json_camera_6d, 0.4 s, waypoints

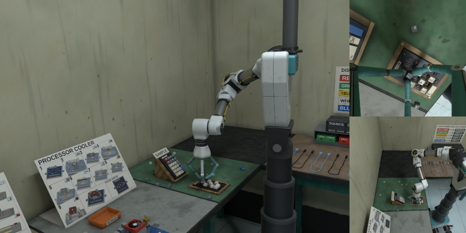R 140 330 1596, 6 97 24, 81 9 -58, 23, tips 0 -18 168, 16 9 168, -15 9 168. Base. Camera 724, -6 -97 -24
{"arm": {"position": [0.140, 0.330, 1.596], "rotation": [0.582, -0.231, 0.779, 0.811, 0.094, -0.578], "gripper": 0.023, "thumb": [0.000, -0.018, 0.168], "index": [0.016, 0.009, 0.168], "middle": [-0.015, 0.009, 0.168]}, "base": [0.000, 0.000, 0.000]}

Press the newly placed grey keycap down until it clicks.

{"arm": {"position": [0.143, 0.331, 1.592], "rotation": [0.586, -0.231, 0.777, 0.808, 0.096, -0.581], "gripper": 0.013, "thumb": [0.000, -0.013, 0.168], "index": [0.012, 0.007, 0.168], "middle": [-0.010, 0.006, 0.168]}, "base": [0.000, 0.000, 0.000]}
